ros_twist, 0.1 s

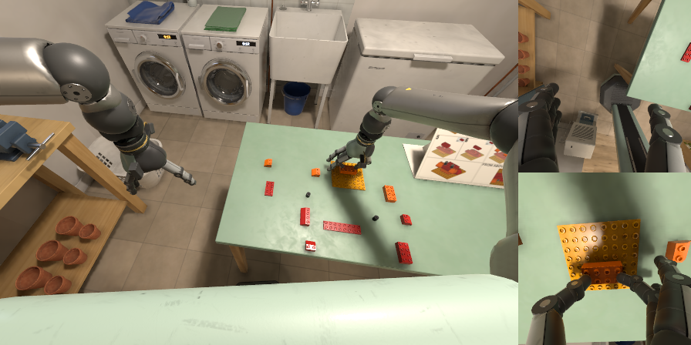R 587 -383 866, 1 -1 -100, 18 98 -1, 36, tips 0 -29 143, 23 78 145, 0 25 145, -23 79 145. L 419 245 1059, 0 0 -100, 0 -100 0, 126, tips 0 76 145, 23 -74 147, 0 -74 147, -23 -74 147. Base. Camera 119 0 1529, 56 -3 -83, -4 -100 0

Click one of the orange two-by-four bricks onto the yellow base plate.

right_twist: {linear: {x: 0.005, y: -0.003, z: 0.070}, angular: {x: 0.00, y: 0.00, z: 0.00}}
right_gripper: {position: 0.021}
right_thumb: {thumb_x: 0.000, thumb_y: 0.000, thumb_z: 0.000}
right_index: {index_x: 0.000, index_y: 0.000, index_z: 0.000}
right_middle: {middle_x: 0.000, middle_y: 0.000, middle_z: 0.000}
right_ring: {ring_x: 0.000, ring_y: 0.000, ring_z: 0.000}
left_twist: {linear: {x: 0.006, y: -0.004, z: -0.002}, angular: {x: 0.00, y: 0.00, z: 0.00}}
left_gripper: {position: 0.126}
left_thumb: {thumb_x: 0.000, thumb_y: 0.000, thumb_z: 0.000}
left_index: {index_x: 0.000, index_y: 0.000, index_z: 0.000}
left_middle: {middle_x: 0.000, middle_y: 0.000, middle_z: 0.000}
left_ring: {ring_x: 0.000, ring_y: 0.000, ring_z: 0.000}
cmd_vel: {linear: {x: 0.000, y: 0.000}, angular: {z: 0.00}}
